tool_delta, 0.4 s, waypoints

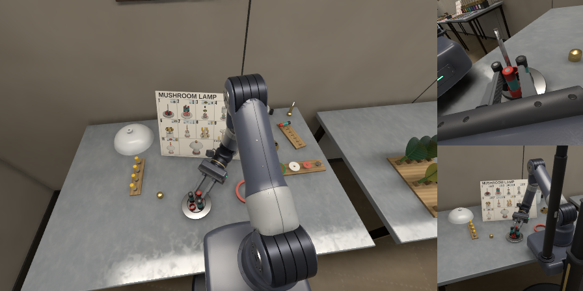R -72 678 287, -53 25 -81, -84 0 54, 29. Base. Head -7 53. Camera 749, 0 80 60, 100 0 0

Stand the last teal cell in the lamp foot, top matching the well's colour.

R511497472499498500500 B500500500
